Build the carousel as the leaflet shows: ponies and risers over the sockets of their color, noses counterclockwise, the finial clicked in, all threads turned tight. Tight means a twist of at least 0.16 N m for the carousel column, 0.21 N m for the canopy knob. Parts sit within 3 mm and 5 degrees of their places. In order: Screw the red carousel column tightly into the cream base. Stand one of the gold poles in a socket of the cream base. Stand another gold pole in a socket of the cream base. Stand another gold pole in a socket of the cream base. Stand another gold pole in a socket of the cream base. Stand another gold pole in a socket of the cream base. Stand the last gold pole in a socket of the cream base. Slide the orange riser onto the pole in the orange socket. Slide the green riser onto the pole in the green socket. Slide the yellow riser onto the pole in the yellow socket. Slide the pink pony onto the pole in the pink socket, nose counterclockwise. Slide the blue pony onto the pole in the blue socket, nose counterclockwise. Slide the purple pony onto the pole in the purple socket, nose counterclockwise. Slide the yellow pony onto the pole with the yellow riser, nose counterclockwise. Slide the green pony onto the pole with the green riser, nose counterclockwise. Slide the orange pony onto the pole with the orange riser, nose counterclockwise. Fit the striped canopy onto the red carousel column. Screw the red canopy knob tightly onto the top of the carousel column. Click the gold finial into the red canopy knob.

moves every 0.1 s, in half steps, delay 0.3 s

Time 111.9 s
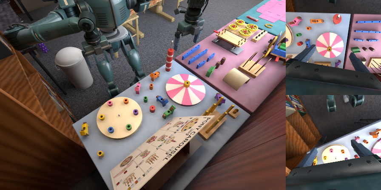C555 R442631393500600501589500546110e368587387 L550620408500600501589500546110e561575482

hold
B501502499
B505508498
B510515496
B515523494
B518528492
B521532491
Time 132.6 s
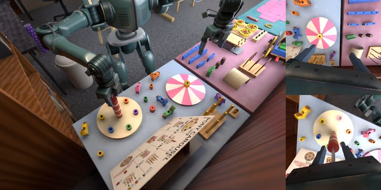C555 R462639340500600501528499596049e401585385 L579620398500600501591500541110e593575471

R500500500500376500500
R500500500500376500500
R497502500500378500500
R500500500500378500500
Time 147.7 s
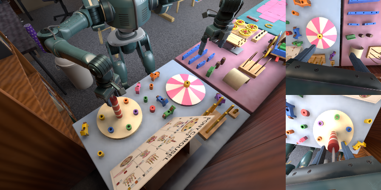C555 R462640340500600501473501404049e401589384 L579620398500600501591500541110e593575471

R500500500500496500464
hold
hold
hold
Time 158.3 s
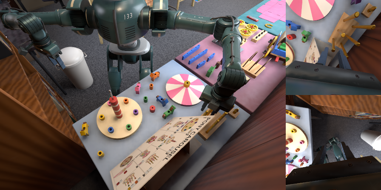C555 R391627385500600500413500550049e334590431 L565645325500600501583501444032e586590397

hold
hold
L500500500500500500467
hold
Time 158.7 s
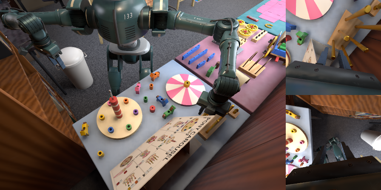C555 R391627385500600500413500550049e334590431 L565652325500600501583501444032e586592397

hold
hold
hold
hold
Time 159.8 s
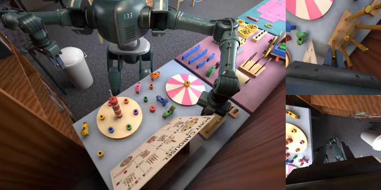C555 R391627385500600500413500550049e334590431 L565651325500600500583501444011e586592397

L469440532500504500500
L445446556500508500500
L426458575500512500500e516488529
L411468581500516500500e512488524
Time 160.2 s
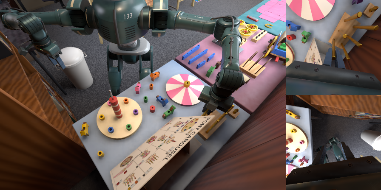C555 R391627385500600500413500550049e334590431 L562641327500600500582500443011e587589399

R500498500500498500500 L404474578502516501500e504488511
L397478573502516501500e495484496
L394478568502516501500
L388476559502518501500
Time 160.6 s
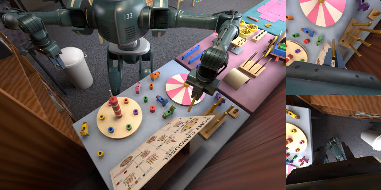C555 R391626385500600500413500550049e334590431 L547632342500600499577500436011e589587403

L386476549502518501500
L381474538502518501500e445460444
L378474529500518500500e435454441
L377474517500518500500e420454437
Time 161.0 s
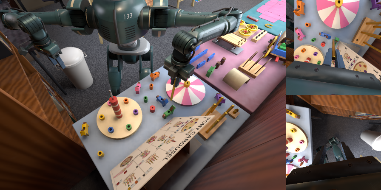C555 R391626385500600500413500549049e334590431 L525627355500600500568500427011e584582397

L377472507500518503500e406456439
L376472495500518503500
L376474485499520502500
L379480474500518500500
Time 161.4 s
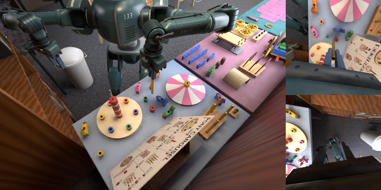C555 R391626385500600500413500549049e334590431 L503622360501600500560500420011e572574387

L381486465500518500500e383484462
L384492455499518502500
L387500447499516502500
L396514442499514502500
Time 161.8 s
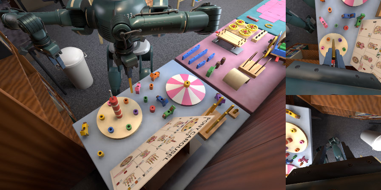C555 R391626385500600500413500549049e334590431 L474616356500600501547500412011e543567374

L406528439499514502500
L422544444
L437556450e421532495
L458568463
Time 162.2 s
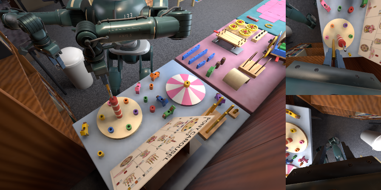C555 R391626385500600500413500549049e334590431 L453617347500600501538501407011e525569370

L475572474
L489560484
L498540493500500500500
L500520500
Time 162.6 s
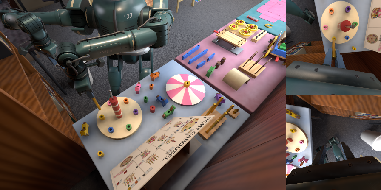C555 R391626385500600500413500549049e334590431 L439630337500600500534500406011e507578368

L500508500
L501502498
hold
hold
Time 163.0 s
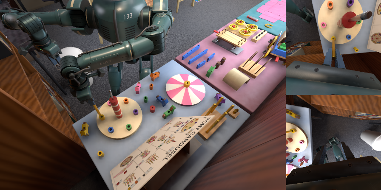C555 R391626385500600500413500549049e334590431 L438637336500600500534500406011e506581367

L500508500
L502514501
L503516500
L501514498
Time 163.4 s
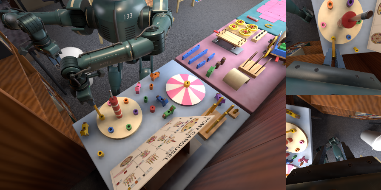C555 R391626385500600500413500549049e334590431 L438638336500600500535500406011e506582367

L500512500
L500510500
L500510500
L500512500
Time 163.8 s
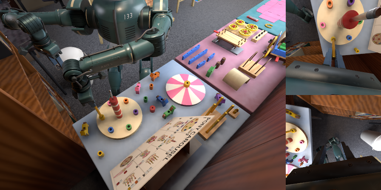C555 R391626385500600500413500549049e334590431 L438641336500600500534500406011e507583367

L500518500
L500522500e498504499
L500520500
L500512500
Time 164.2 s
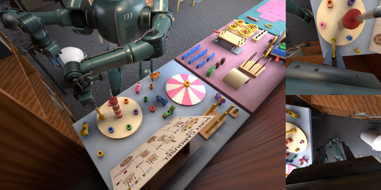C555 R391626385500600500413500549049e334590431 L438643336500600500535500406011e507585366

L500506500
hold
hold
L500504500500500500514
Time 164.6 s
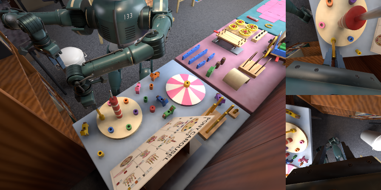C555 R391626385500600500413500549049e334590431 L438646336500600500535500406011e507585366

hold
hold
hold
L500492500
L500478500
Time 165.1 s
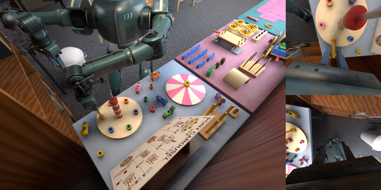C555 R391626385500600500413500549049e334590431 L438647336500600500535501406025e507586366

L504456498
L511436496
L527426488500502500507
L548428479e536462505
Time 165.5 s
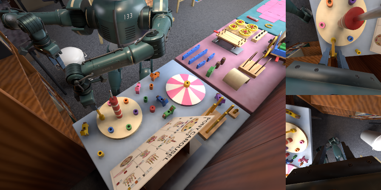C555 R391626385500600500413500549049e334590431 L438642336500600500535500406025e507584367

L576438469500504500500e556466502
L598454463500506500500e573476500
L612470461500506500500e587488501
L618482463501504498500e588494503
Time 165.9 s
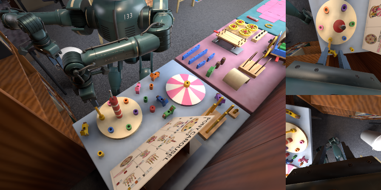C555 R391626385500600500413500549049e334590431 L448628332499600500533500406032e514576368

L620490467500506497500e587500508
L623494470498506499500e589504512
L624496475500506500500e590506517
L624496481501506498500e585504524
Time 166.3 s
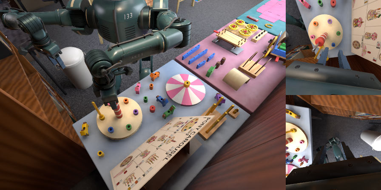C555 R391626385500600500413500549049e334590431 L472623324500600500529500404032e533575368

L625496487501506498500
L626496492500506500500
L625496497500506500500
R500500500 L626496502e573506540
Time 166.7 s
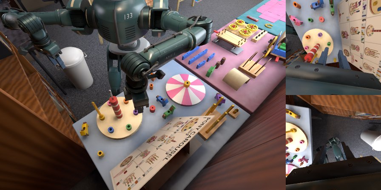C555 R391626385500600500413500549049e334590431 L498622320500600500525500403032e551576373

L625496507500504497500e569504545
L623494513500506497500e567508548
L624496518500506500500e564516548
L624496521500506500500e560514553
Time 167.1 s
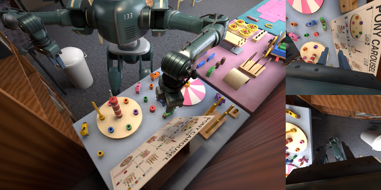C555 R391626385500600500413500549049e334590431 L525621321500600500521500402032e567578381

L622502527501506498500
L619508532501506498500
L613520533
L603534533500502500500
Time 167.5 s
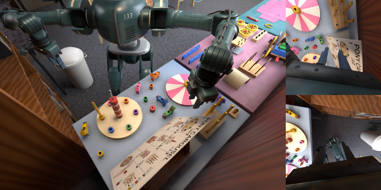C555 R391626385500600500413500549049e334590431 L550621325500600500516500401032e580582392

L581552529
L554566521
L532564511
L514548505
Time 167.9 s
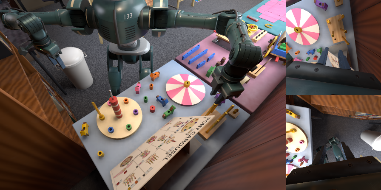C555 R391626385500600500413500549049e334590431 L570626331499600500515500401032e587586401

L503528502e502498504
L500512500e500496500
hold
L500502500
